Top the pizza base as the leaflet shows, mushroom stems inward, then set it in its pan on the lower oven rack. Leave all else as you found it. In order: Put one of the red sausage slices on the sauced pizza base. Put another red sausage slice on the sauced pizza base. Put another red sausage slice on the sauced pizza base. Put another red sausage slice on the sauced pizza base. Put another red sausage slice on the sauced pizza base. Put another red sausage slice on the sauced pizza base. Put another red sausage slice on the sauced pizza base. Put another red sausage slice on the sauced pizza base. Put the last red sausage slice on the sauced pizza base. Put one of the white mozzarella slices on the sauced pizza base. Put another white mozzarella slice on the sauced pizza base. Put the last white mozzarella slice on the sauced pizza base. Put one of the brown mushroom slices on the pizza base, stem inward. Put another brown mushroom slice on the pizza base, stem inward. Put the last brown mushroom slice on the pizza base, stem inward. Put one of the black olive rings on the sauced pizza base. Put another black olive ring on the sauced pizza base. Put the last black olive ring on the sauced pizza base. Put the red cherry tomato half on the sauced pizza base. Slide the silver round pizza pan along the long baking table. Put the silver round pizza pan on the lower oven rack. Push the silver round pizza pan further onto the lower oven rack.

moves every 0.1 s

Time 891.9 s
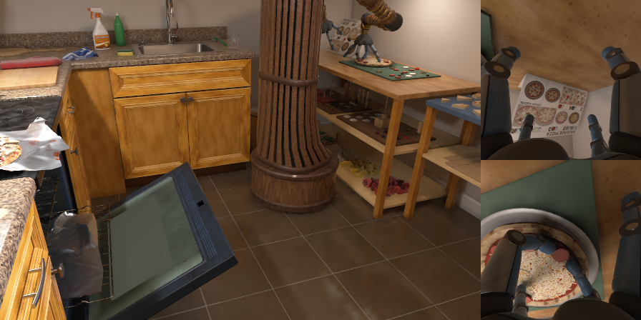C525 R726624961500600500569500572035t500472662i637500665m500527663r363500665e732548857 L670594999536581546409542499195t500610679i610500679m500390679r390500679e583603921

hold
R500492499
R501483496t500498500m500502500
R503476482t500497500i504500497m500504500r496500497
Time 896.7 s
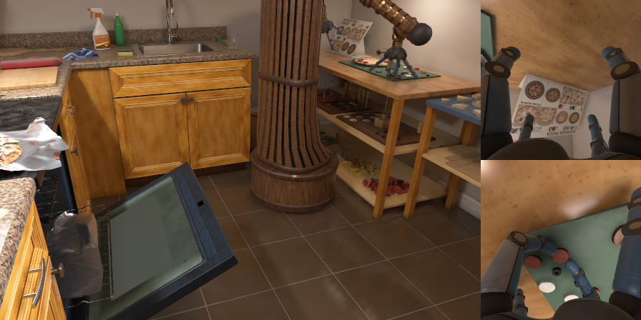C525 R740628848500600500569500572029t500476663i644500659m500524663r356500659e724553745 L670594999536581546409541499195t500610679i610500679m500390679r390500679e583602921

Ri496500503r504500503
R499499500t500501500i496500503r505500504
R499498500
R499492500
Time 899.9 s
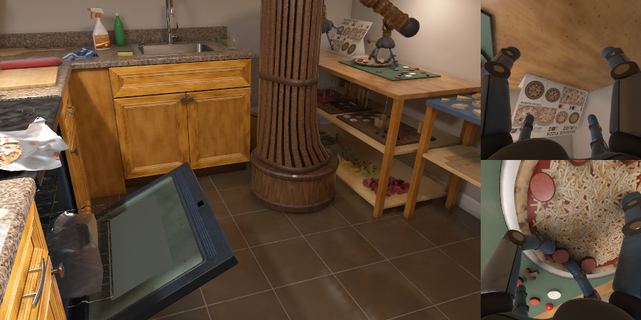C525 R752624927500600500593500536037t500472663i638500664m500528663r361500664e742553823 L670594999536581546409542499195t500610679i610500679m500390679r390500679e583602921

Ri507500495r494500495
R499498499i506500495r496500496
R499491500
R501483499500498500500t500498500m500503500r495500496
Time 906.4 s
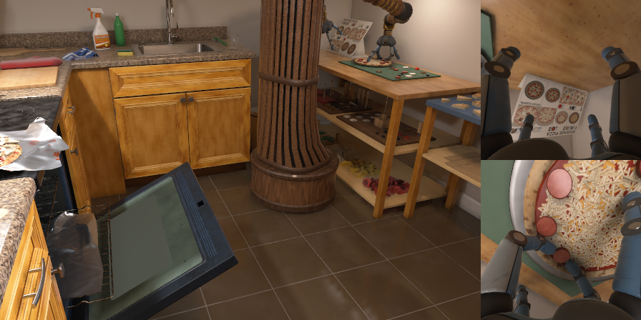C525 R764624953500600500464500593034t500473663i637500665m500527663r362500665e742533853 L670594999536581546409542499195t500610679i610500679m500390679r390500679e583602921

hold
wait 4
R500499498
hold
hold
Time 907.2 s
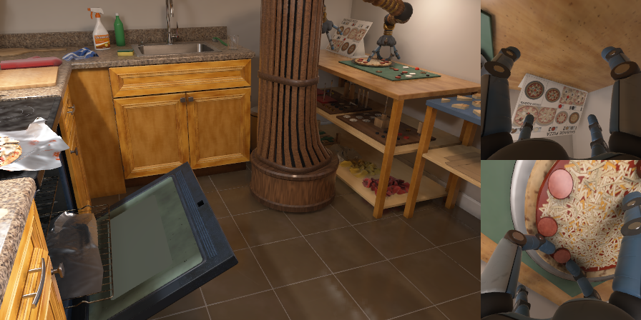C525 R764624953500600500464500593036t500472663i637500665m500528663r362500665e742533852 L670594999536581546409542499195t500610679i610500679m500390679r390500679e583602921

hold
R500491499
R500483497500499500500t500498500m500502500
R500475485500495500500t500497500i504500497m500503500r495500495e512489485
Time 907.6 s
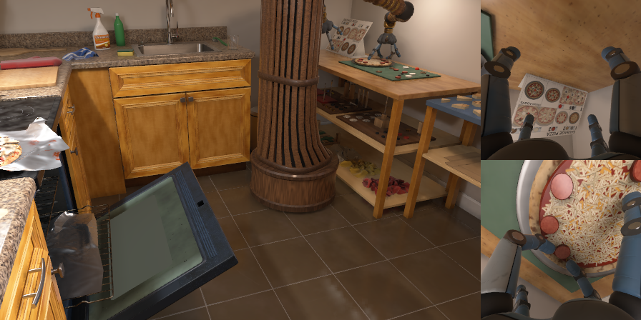C525 R764619952500600500462500593038t500471663i637500665m500529663r362500665e743532851 L670594999536581546409542499195t500610679i610500679m500390679r390500679e583602921

R499472470500491500500i507500495e518490470
R500477458500488501500i507500494r495500496e519494459
R499487452500487501500i504500496r496500497e516499455
R499495449499487501500i501500498r495500496e513501453
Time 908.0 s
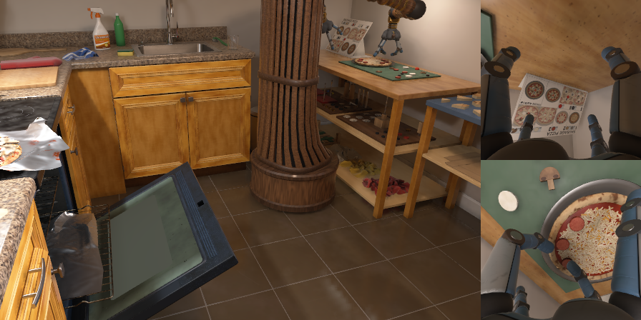C525 R764611934501600501446500584042t500469663i641500662m500531663r359500662e751529832 L670594999536581546409542499195t500610679i610500679m500390679r390500679e583603921

R499498449499487501500i505500496r495500495e510501454
R499500449499487501500i505500496r496500496e507502453
R499502448499487501500i505500496r496500496e504504454
R499505448499488501500i503500497e502503455
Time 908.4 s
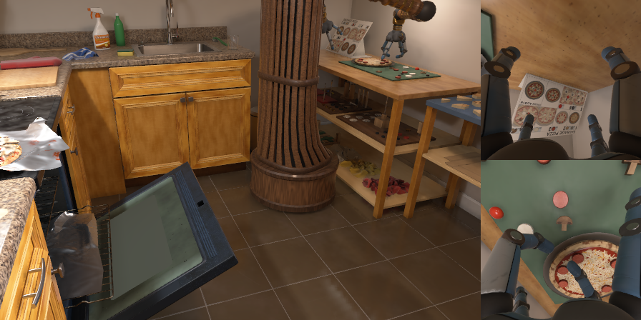C525 R764611911501600501431500572042t500469663i645500659m500531663r358500661e755530810 L670594999536581546409542499195t500610679i610500679m500390679r390500679e583602921

R499508450499488501500e500502457
R499509455499488501500i502500498e498502462
R499510463499489501500i504500496e497502469
R498511473499492501500i504500496
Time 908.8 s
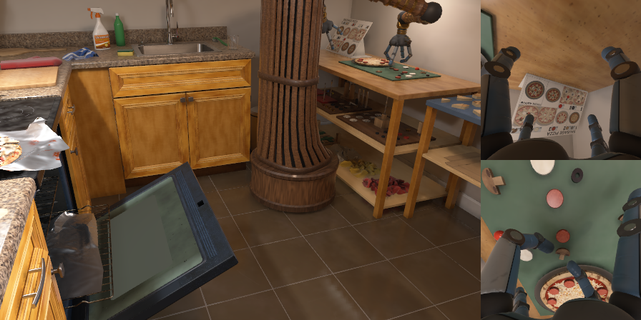C525 R763616893500600501419500559042t500469663i643500660m500531663r358500661e754530791 L670594999536581546409542499195t500610679i610500679m500390679r390500679e583602921

R498512482499494500500
R499508491i504500496
R499504497
R499501500
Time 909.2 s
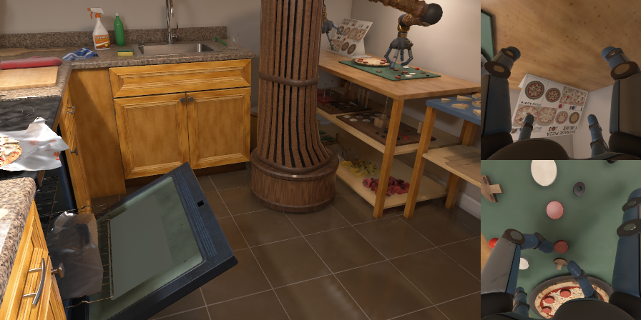C525 R763619889500600500417500556042t500469663i643500660m500531663r358500661e752532787 L670594999536581546409541499195t500610679i610500679m500390679r390500679e583602921

R499500500500500500500
hold
hold
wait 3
R498498501
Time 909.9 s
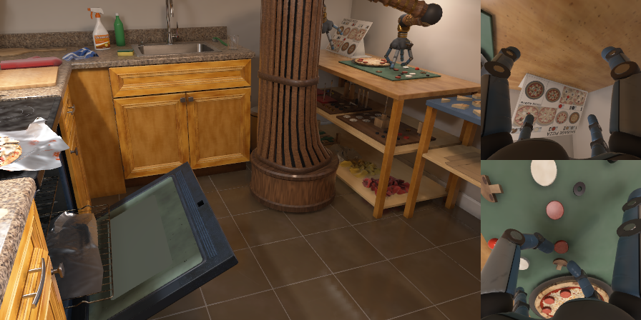C525 R763620889500600500417500556042t500469663i643500660m500531663r358500661e752532787 L670594999536581546409541499195t500610679i610500679m500390679r390500679e583602921

hold
hold
hold
R498508500
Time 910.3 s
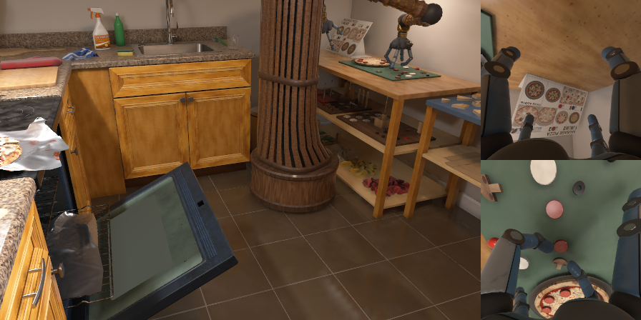C525 R763620890500600500417500556042t500469663i643500660m500531663r358500661e752532787 L670594999536581546409541499195t500610679i610500679m500390679r390500679e583602921

R498516501
R498516501r495500496
R498513500t500503500i503500497m500497500r496500497
R498509499t500505500m500495500
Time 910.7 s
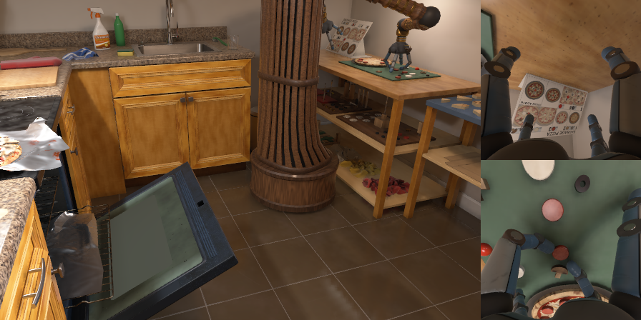C525 R763627890500600500417500556039t500471663i643500660m500529663r354500658e751536788 L670594999536581546409541499195t500610679i610500679m500390679r390500679e583602921

R499504500t500505500m500495500
R499501500t500505500m500495500
Rt500505500m500495500
Rt500500499m500498500
Rt500500499i502500498m500498498r499500499
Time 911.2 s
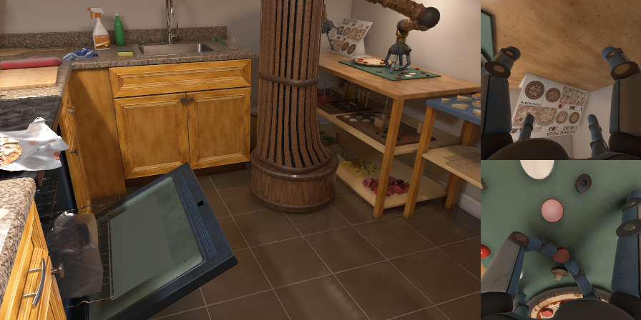C525 R763628890500600500417500556029t500476663i642500661m500525664r356500659e751537788 L670594999536581546409541499195t500610679i610500679m500390679r390500679e583602921

Ri501500499r501500501
Rt500503499i500500499m500498498r502500501
Ri500500499m500498499r502500501
Ri501500499r501500501
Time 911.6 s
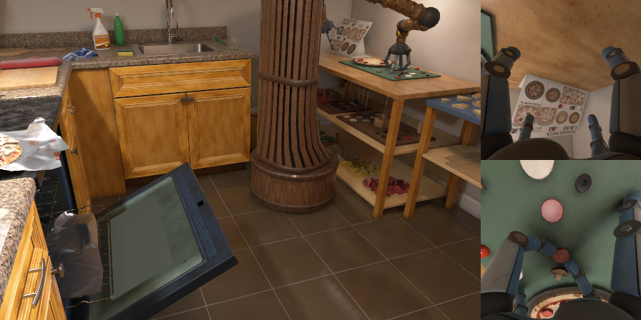C525 R763628890500600500417500556029t500476663i638500664m500524662r359500662e751537788 L670594999536581546409541499195t500610679i610500679m500390679r390500679e583602921

R499498500r504500503
R499492500
R499484502t500501499r502500502
R498474512500499500500r501500501e507486512
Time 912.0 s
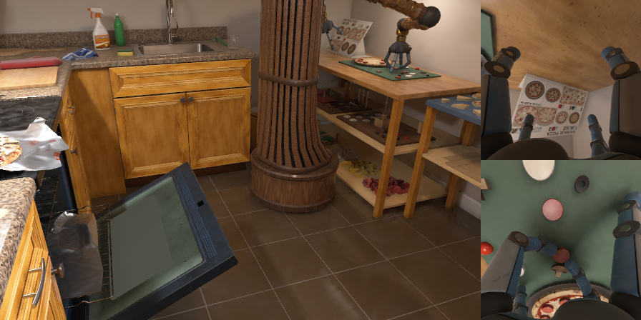C525 R763625890500600500417500556029t500476663i637500665m500524663r362500664e751535788 L670594999536581546409541499195t500610679i610500679m500390679r390500679e583602921

R496467525500498500500e510481526
R494469539500497500500r499500499
R493477548500496500500
R492484552499496500500
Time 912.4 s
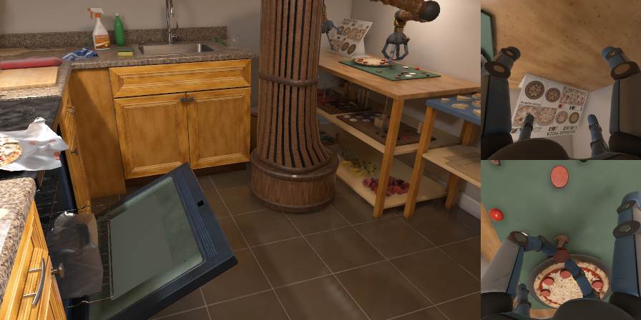C525 R761612906500600500414500552029t500476663i637500665m500524663r364500666e755529802 L670594999536581546409541499195t500610679i610500679m500390679r390500679e583602921

R492488553500497500500
R492492554501497500500e495495555
R492495553501497499500e493492556
R492498553501497499500
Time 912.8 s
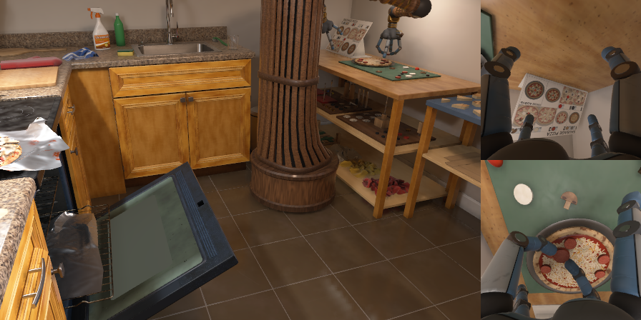C525 R759609930499600499412500548029t500476663i637500665m500524663r363500665e754525827 L670594999536581546409541499195t500610679i610500679m500390679r390500679e583602921

R492502553501497499500
R492506553501497499500
R493510552501497499500
R494515545501497499500e473503551
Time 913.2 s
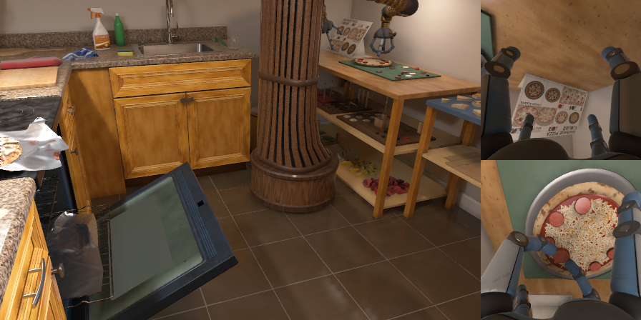C525 R756612954499600499410499543029t500476663i637500665m500524663r363500665e745526852 L670594999536581546409541499195t500610679i610500679m500390679r390500679e583603921

R494519536501497499500e474503543
R497521523
R499520511502499498500
R500515503
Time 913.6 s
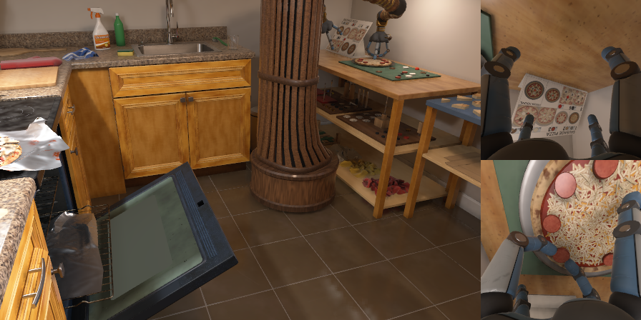C525 R754620966499600499409500541029t500476663i637500665m500524663r363500665e736528865 L670594999536581546409542499195t500610679i610500679m500390679r390500679e583603921

R500510499501500499500i502500498m500498499
R500505498t500501500i501500499m500499500r499500499
R500502498t500499500i501500499m500501500r499500500
Rt500498500
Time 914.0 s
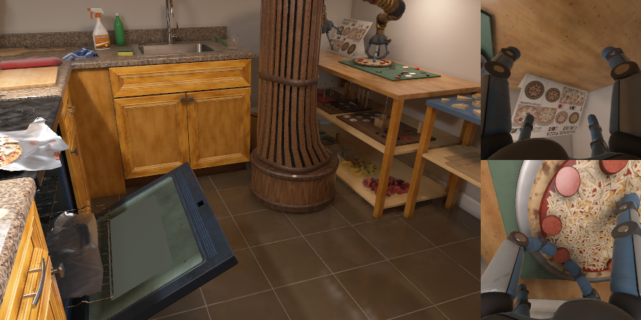C525 R754623966500600500409500541030t500476663i635500667m500525663r364500666e736529866 L670594999536581546409542499195t500610679i610500679m500390679r390500679e583603921

Rt500498500m500502500r499500499
Rt500497500m500503500
Rr502500502
hold
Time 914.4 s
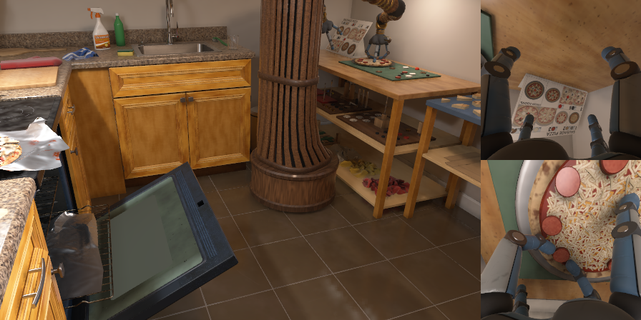C525 R754623966500600500409500541036t500472663i635500667m500528663r363500666e736529866 L670594999536581546409542499195t500610679i610500679m500390679r390500679e583603921

Ri504500497r500500501
Rr499500499
Ri505500496
Ri504500497r496500497
